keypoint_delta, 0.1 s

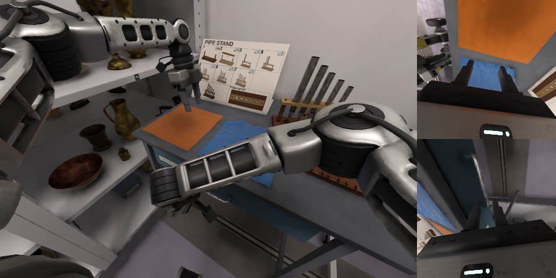R -33 417 252, 20 85 49, -44 52 -73, 28. L -54 240 480, 17 98 -10, 51 0 86, 56. Base. Camera 1193, 0 64 77, 100 0 0

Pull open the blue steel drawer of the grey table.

R504513508 L500500500500500500500500500
